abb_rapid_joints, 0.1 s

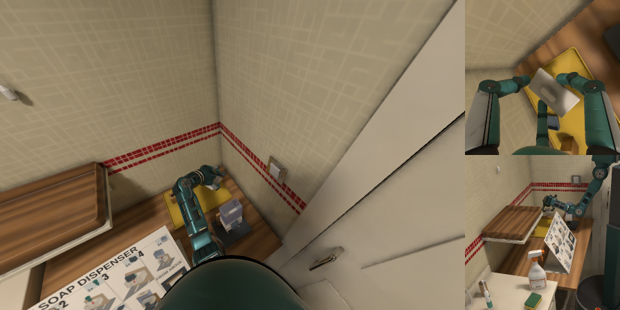R joints -27 20 90 -62 -71 -119, 597 84 148, 44 -29 -85, -70 48 -53, 52, tips 0 -32 151, 31 18 152, -31 18 152. Torso joints 741. Base. Camera 111 -1 818, 70 -1 -71, -2 -100 0
MoveAbsJ [-26.9,20.5,89.7,-61.6,-71.0,-119.3], vmax, fine, tool0;
g_MoveTo 52.4;
Set_thumb [0.0,-31.9,151.0];
Set_index [30.9,17.8,152.1];
Set_middle [-31.2,18.0,151.9];
Set_torso [741.2];
Set_base [0.0,0.0,0.0];

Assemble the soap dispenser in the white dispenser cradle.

MoveAbsJ [-28.0,18.2,101.0,-62.7,-80.3,-125.3], vmax, fine, tool0;
g_MoveTo 37.5;
Set_thumb [0.0,-31.9,150.5];
Set_index [22.9,13.4,149.8];
Set_middle [-23.2,13.6,149.6];
